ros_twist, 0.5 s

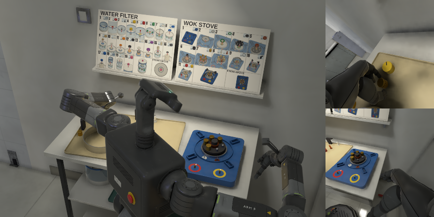R 477 -136 201, -35 36 -87, 83 55 -11, 96, tips 15 -12 123, 21 106 124, 4 106 125, -13 107 122, -28 104 102. L 190 776 30, 0 0 -100, 17 -99 0, 22, tips 15 -21 124, 15 -73 125, 7 -44 74, -10 -41 66, -21 -39 59. Base. Camera -543 -887 1309, 48 68 -56, 82 -57 0

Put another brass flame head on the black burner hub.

right_twist: {linear: {x: 0.000, y: 0.000, z: 0.000}, angular: {x: 0.00, y: 0.00, z: 0.00}}
right_gripper: {position: 0.096}
right_thumb: {thumb_x: 0.000, thumb_y: 0.000, thumb_z: 0.000}
right_index: {index_x: 0.000, index_y: 0.000, index_z: 0.000}
right_middle: {middle_x: 0.000, middle_y: 0.000, middle_z: 0.000}
right_ring: {ring_x: 0.000, ring_y: 0.000, ring_z: 0.000}
right_little: {little_x: 0.000, little_y: 0.000, little_z: 0.000}
left_twist: {linear: {x: 0.000, y: 0.000, z: 0.000}, angular: {x: 0.00, y: 0.00, z: 0.00}}
left_gripper: {position: 0.000}
left_thumb: {thumb_x: 0.000, thumb_y: -0.013, thumb_z: 0.000}
left_index: {index_x: 0.001, index_y: 0.018, index_z: -0.002}
left_middle: {middle_x: 0.000, middle_y: 0.000, middle_z: 0.000}
left_ring: {ring_x: 0.000, ring_y: 0.000, ring_z: 0.000}
left_little: {little_x: 0.000, little_y: 0.000, little_z: 0.000}
cmd_vel: {linear: {x: 0.000, y: 0.000}, angular: {z: 0.000}}
